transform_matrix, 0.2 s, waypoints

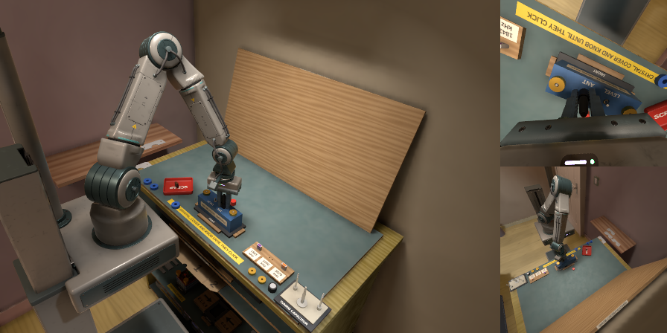R 414 -35 913, 1 0 -100, -53 85 0, 19. Base. Camera -179 -739 1700, 59 58 -56, 73 -68 7
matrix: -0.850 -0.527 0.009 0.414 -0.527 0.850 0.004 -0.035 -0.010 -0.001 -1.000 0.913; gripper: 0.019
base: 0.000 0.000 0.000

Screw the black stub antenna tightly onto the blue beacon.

matrix: -0.987 -0.157 0.011 0.415 -0.157 0.987 0.010 -0.035 -0.012 0.009 -1.000 0.911; gripper: 0.000
